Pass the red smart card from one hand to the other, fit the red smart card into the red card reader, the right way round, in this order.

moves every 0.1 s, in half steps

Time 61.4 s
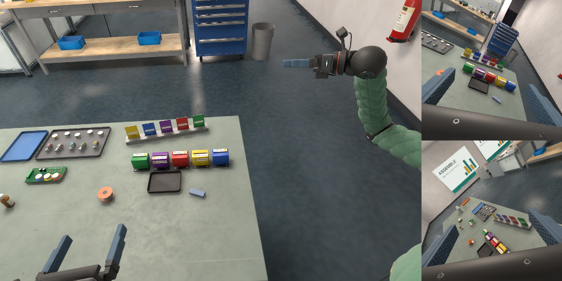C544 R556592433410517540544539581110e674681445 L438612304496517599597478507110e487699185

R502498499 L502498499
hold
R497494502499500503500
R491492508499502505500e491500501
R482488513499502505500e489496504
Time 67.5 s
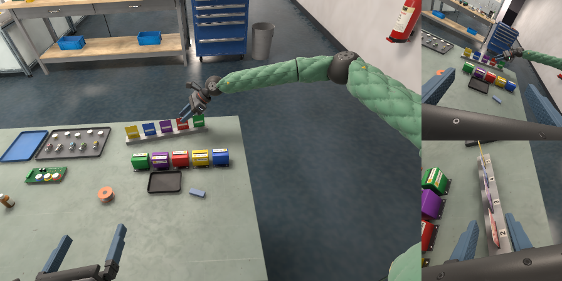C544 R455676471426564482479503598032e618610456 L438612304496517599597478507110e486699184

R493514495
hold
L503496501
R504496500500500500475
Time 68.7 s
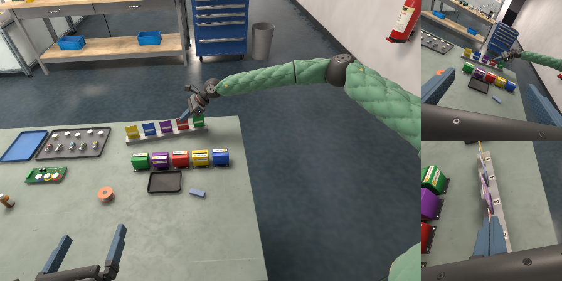C544 R454678471426564481478504598000e616612456 L438612304496517599597478507110e486699184

R503442501 L505494493500502512492
R503410501 L507494492499502514500
R502400496499500498500 L507494492500502516496
R499394478493502495500 L505494493500504516500
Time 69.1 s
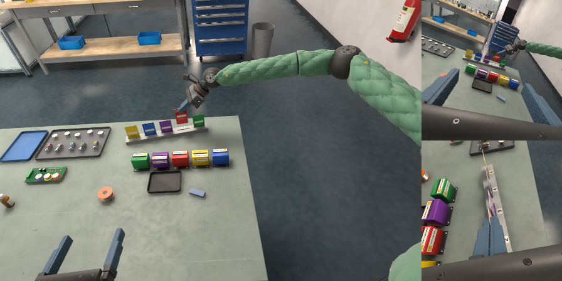C544 R454662471426565481478504598000e617603455 L438612303496517599599488506098e487699183

R495404452485506490500 L503494494500504516496
R494424430478508485500e466444480 L502494492498502517500
R491440413473508481500 L504494491498502517496
R492456406470508480500 L504494491499502514500
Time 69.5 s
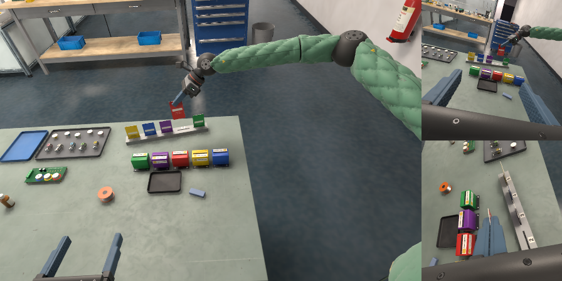C544 R452646457432569475485521597000e615589452 L439611301496517598600500504090e487698182

R493468403470508480500 L503496494499502514497
R494478405470508480500 L506496494499504514500
R493478403469508478500 L506494494500504516496
R494482402469508478500e452486477 L505494493500502516500
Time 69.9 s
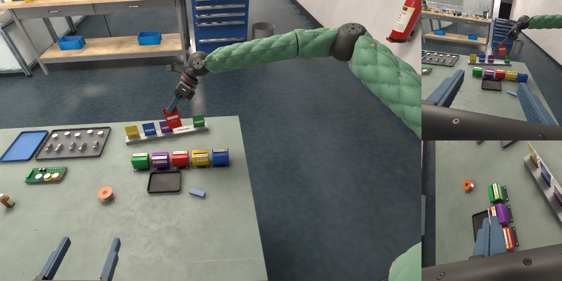C544 R450641436441572463496543590000e609583449 L439611300497517598599511501083e487698182

R493482400469508478500 L505494493500502516496
R492480401470510480500 L505492493498504517500
R493482403470508480500 L505492493497504515496
R494480405470508480500 L506494494499502514500
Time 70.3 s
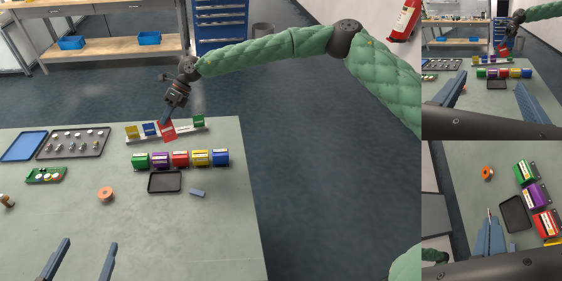C544 R448638415449571451510561578000e603579444 L439610298497518598597523499075e487698181

R494480405470508480500 L506494494500502516496
R493480403470508480500e452502477 L505494493500504516500
R493482403470508480500 L505494493499504514496
R493480403469510478500 L505494493499502514500
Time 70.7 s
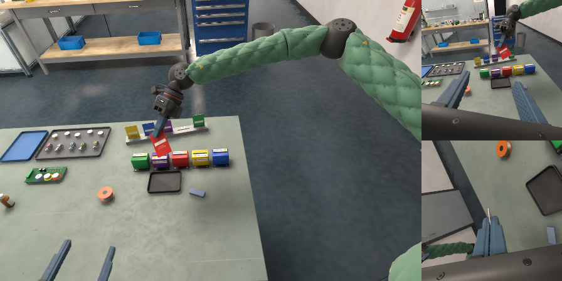C544 R446634394456566439525574562000e596577440 L440610296497518598594534497067e488698180

R493480403469510478500 L506494494500502516497
R493478403469508478500 L506494494498502517500
R492478401468508481500 L504494495498504517496
R492478406471508482500e455516478 L504494495500504516500
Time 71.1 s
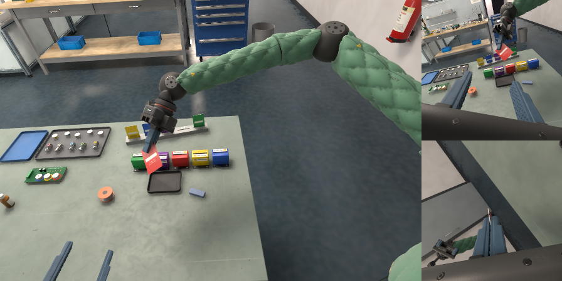C544 R444630373462558428541580543000e589578437 L440609295497519598589544495060e488697179

R491480404470510480500e454516476 L505494497500502516496
R491476404470510480500e452520477 L505494497499502514500
R492478406468508481500e453526479 L505494497499502514496e500504512
R492476406468508481500 L504496500500504516500
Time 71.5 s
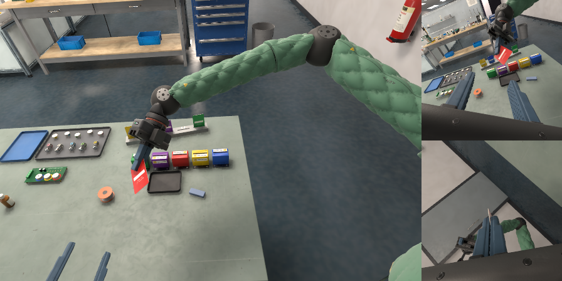C544 R442626352465547419556580522000e582579432 L440609294496519598584554493052e488698180

R490478406470510480500 L505496501498504517496
R491476404469508478500 L506496506498502517500
R490478406470508480500 L505496509499502514496
R491478413471508482500 L505500518501502509500
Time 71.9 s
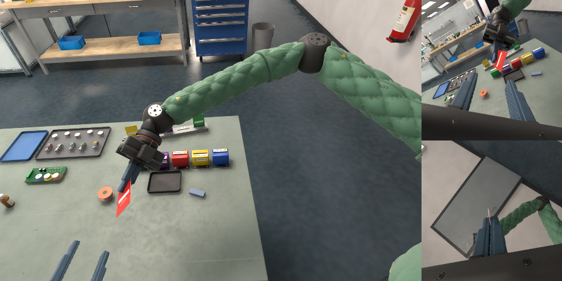C544 R439622332466534412569572501000e575583428 L441609295496519598577564490044e487698181

R493480423475508484500 L504500523500502507500
R498486453483506491500 L504500519
R503494485494502497500
R504496500
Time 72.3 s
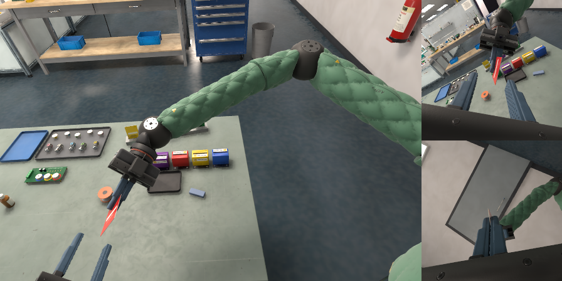C544 R438620321465526410575566490000e571586426 L441609299496520598575566490044e486697182

L504496500
hold
hold
R504498502 L504496500
L505494501
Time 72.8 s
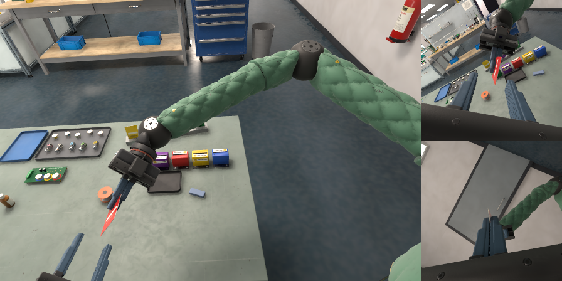C544 R438620321465526410575566490000e571586426 L441609299496520598575566490044e486698182

hold
hold
hold
L508508526
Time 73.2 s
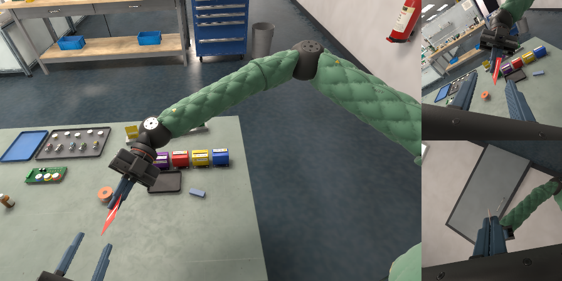C544 R438620321465526410575566490000e571586426 L441609299496520598575566490044e486697182

L513518550
L513518562
L508512553500500500480
L505508541e493510536
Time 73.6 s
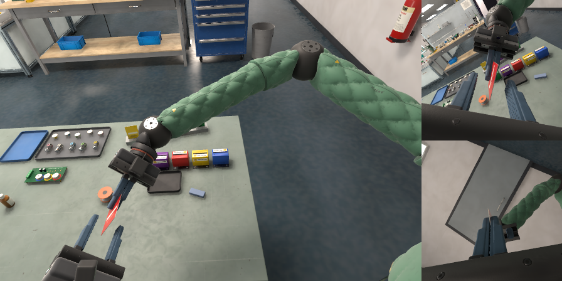C544 R438620321465526410575566490000e571586426 L442614311497520598575566489044e485699188

L505504529
L504500516
L503496505
hold
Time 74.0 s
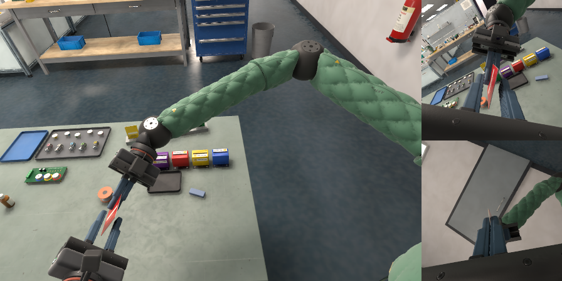C544 R438620321465526410575566490000e571586426 L442614314497519598575566490024e484700191

L503496501500500500476
hold
hold
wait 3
R504498500500500500530
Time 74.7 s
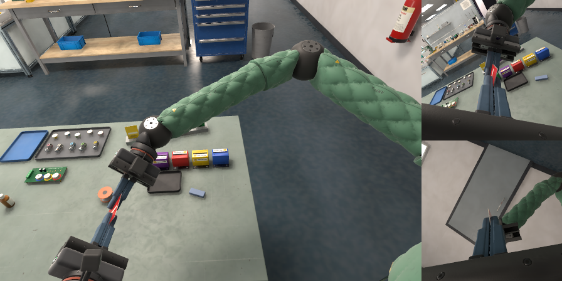C544 R438620321465526410575566489000e571586426 L442614314497520598575566489000e484700191

hold
L503496501
hold
hold
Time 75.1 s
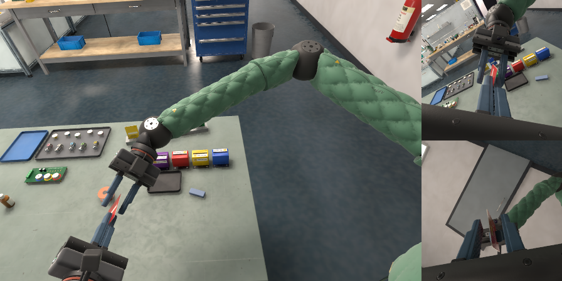C544 R438620321465526410575566489030e571586426 L442614314497520598575566489000e484700191

hold
R512490521501500502510 L507494492500498500500
R526480557 L511486480499496498500
R541474587502500503540e544492532 L512486489496490493500
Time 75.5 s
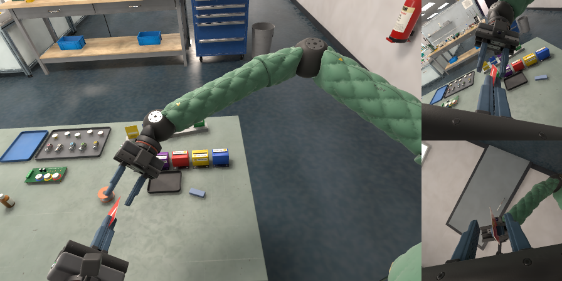C544 R441618329464526410574566490050e575586429 L443613312495520598576565491000e484699190

R547478598507498505540e549490534 L513494518495480487500
R549488601515496510540e548492532 L510506545496472481500
R548500599521494516530e549492529 L507512561494470478500
R548508595525492520500 L505514564494470478500
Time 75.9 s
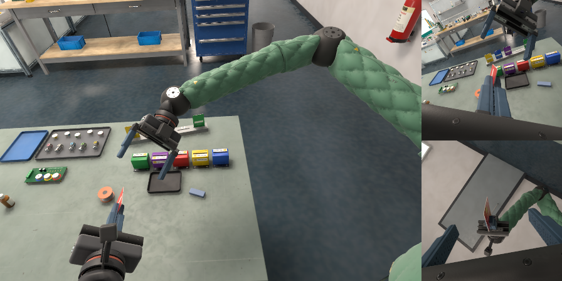C544 R451617350464533413568574500110e589581438 L444615322479526594585553504000e482697193

R548512588528492521500 L506514563495470480500e483504570
R547514586531494522500 L506514563494470478500e484506581
R547512586531494522500 L508512562494470478500e484504588
R546512584529492523500 L508514562493470479500e487502590
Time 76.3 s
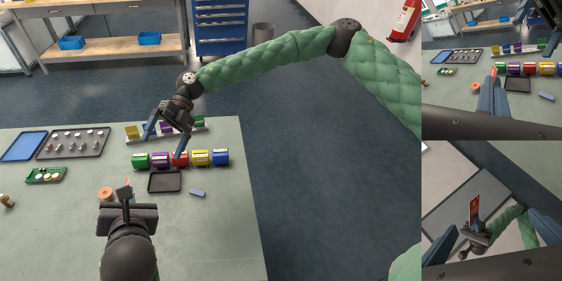C544 R460621369462545419554582520110e602578444 L445619335464534587589539522000e477698208

R545514587529492523500 L509516564493468479500
R543514586528494521500 L508514562493470479500
R544514585531494522500 L508516562494470478500
R545512583531492522500e546502515 L508514562495470480500
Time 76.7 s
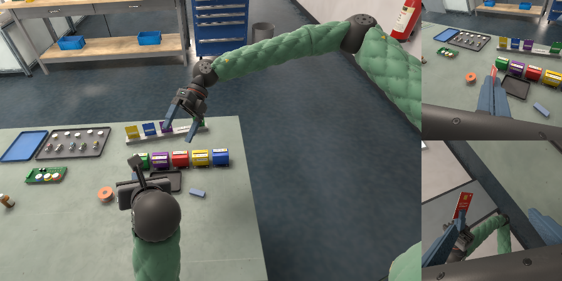C544 R469624388457555428538583541110e615577449 L446623349452545575588525541000e475697228

R544512585529492523500e546506515 L510514561494470481500
R544512585528494521500 L510516561493470479500e492480587
R544512585531494522500 L510516561494470478500e479456563
R542512585531494522500 L510516561494468478500e467438547
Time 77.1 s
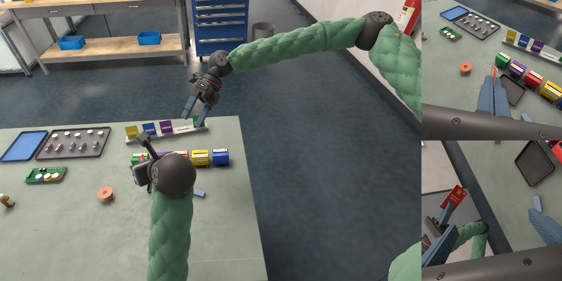C544 R478628407451562438522577560110e629577453 L447627363444556561579514559000e472691246

R541512583528494521500 L510514557494470478500e467430542
R542510585528492521500 L510514557494470478500e470430547
R543510586531492522500 L511516559494470478500e474430552
R542512585531494522500 L512516560494470478500e478430554
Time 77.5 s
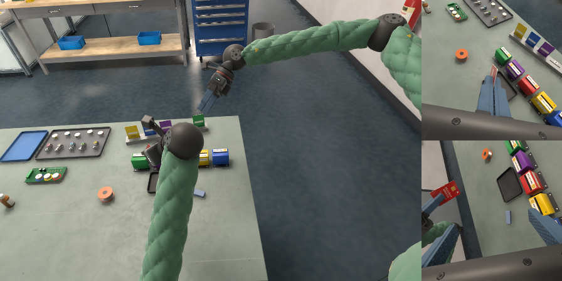C544 R486631426444565449507565576110e642580456 L449631376442568546566505575000e465676255

R541510580529494523500 L511514559494472478500e483430556
R542510585529494523500 L511516559494470478500e486426561
R542508585531494522500 L512516558494470478500e492432562
R541508583531494522500 L512514558494470478500e497434564
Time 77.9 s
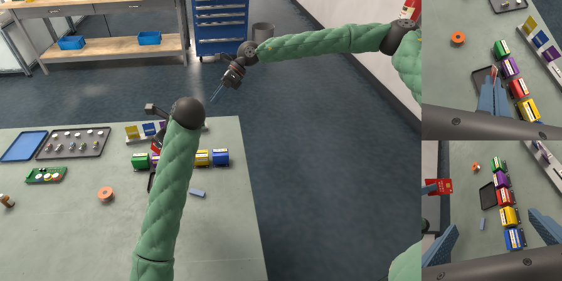C544 R495633445435565460493547588110e656585458 L451635390445578529547500588000e461660267

R540508581529492523500 L511514556494472478500e502434564
R542510585529492523500 L512514558494472478500e507432568
R542510585529494523500 L513516559496470477500e511436567
R541506583529494523500 L515516558496470477500e516440567
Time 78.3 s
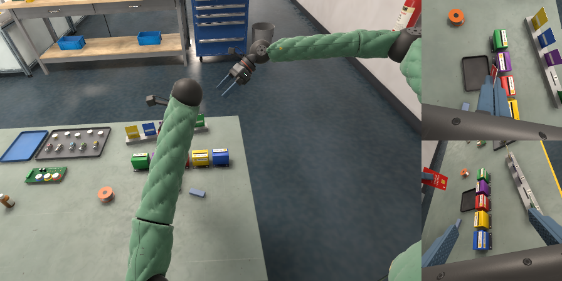C544 R503636464426560470482525595110e668593460 L453639403454588515526497597000e462646280

R542506582531494522500 L513520559494470478500e520438571
R540506578528494521500 L513528559494470478500e525448568
R537506576525494520500 L516538560496470477500e530452573
R526504554520496514500 L514554552495474480500e528462557
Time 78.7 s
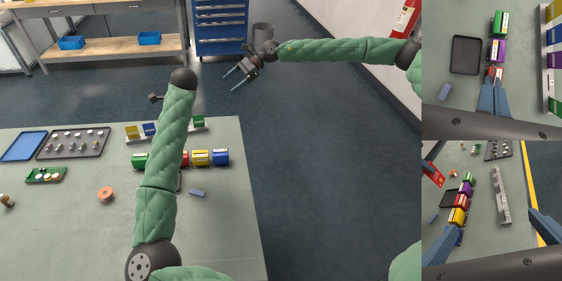C544 R511638481419553477475503597110e678601460 L456647417468595502503499600000e466633293

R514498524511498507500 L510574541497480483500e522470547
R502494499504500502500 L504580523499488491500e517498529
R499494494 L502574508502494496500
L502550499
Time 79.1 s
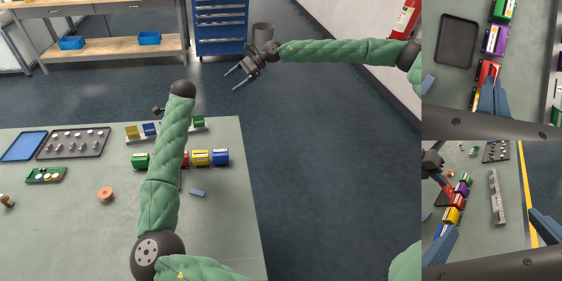C544 R512638483418552479475499597110e680603460 L457664422474596498495500600000e468631297

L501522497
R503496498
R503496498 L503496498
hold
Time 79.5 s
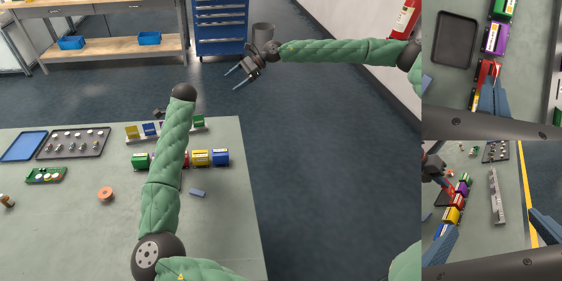C544 R512638483417552479475500597110e680603460 L457665422473596499495500600000e468633297

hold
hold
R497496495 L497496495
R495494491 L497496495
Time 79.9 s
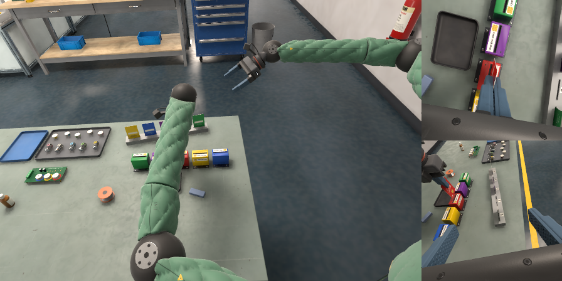C544 R511638483418552479475500597110e680603460 L456665421473596499495500600000e468633297

hold
L500496496
hold
hold
L505496497498500489500
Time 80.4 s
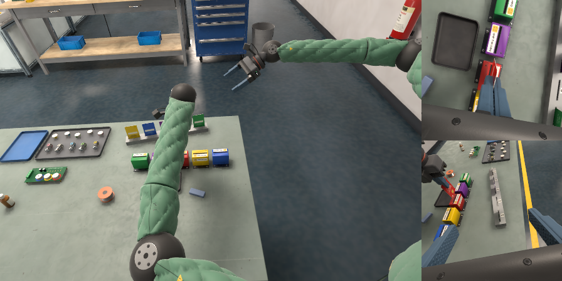C544 R511638482418552479475500597110e679603460 L456665421473596499495500600000e467633296

L508496498500500479500
L511496498499502475500
L511498498500502477500
L508504498501500486500
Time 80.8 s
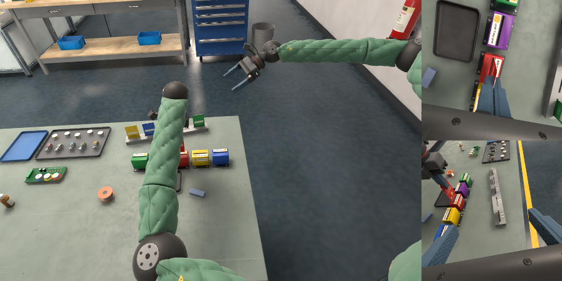C544 R511638482418552479475500597110e679603460 L458665422489599499496501600000e468635297

L502512496
L500512496
L500510496
L501508497
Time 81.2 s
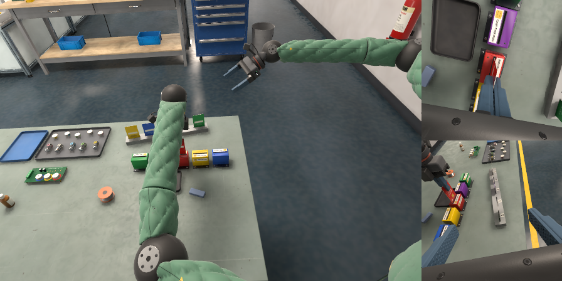C544 R511638482418552479475500597110e679603460 L458668421491600499496501600000e468637297

L501510497
L501516497
L501524497
L501532497
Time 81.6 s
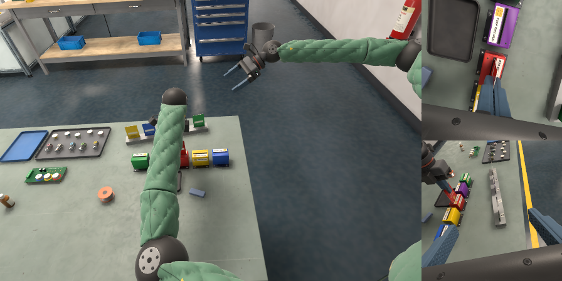C544 R511638482417552479475500597110e679603460 L458672422491600499496501600000e469639297

L501528497
L500528496
L500528496
L501530497
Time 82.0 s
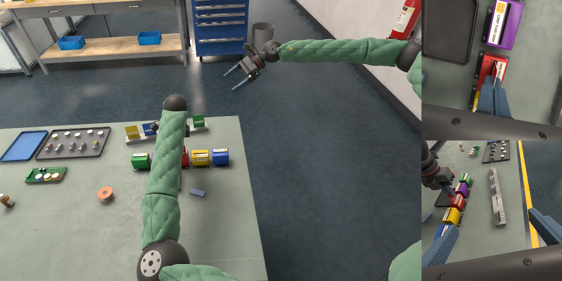C544 R511638482418552479475500597110e679603460 L458678421491600499496500600000e469642296

L501526497
L501516497
hold
hold
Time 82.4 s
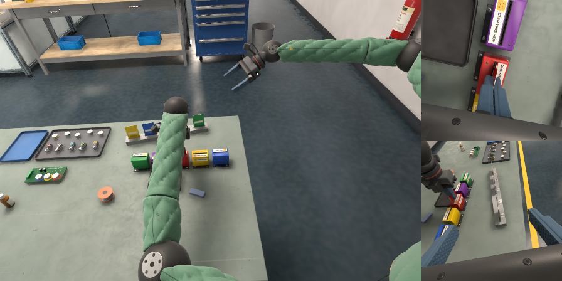C544 R511638482417552479475500597110e679603460 L458680422491600499496500600000e469643296

L501504497
L501498497
L501496497
hold
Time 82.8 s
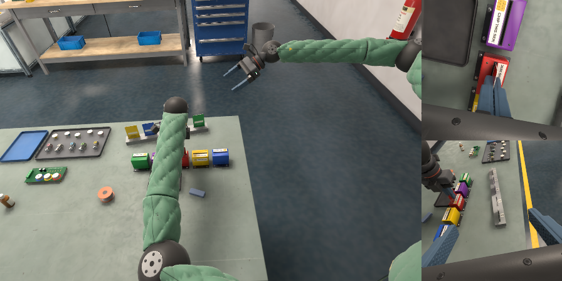C544 R511638482418552479475500597110e679603460 L458680422491600499496501600000e469643296

hold
L501496497500500500530
hold
hold
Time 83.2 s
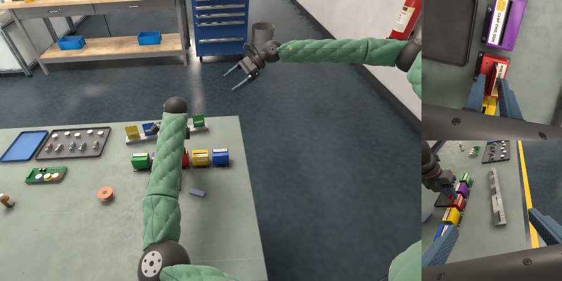C544 R511638482418552479475500597110e679603460 L458680422491600499496501600029e469643296

hold
hold
hold
L502482496500500500520
L504454495
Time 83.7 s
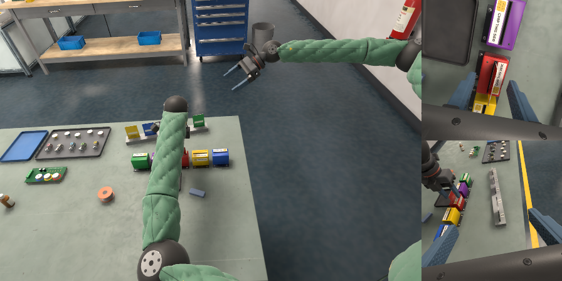C544 R511638482418552479475500597110e679603460 L459678421491600499496501600050e469642296

L506428490505500501540
L511408482510500506540
L516400472518500511539
L520400463522500515500e477486460
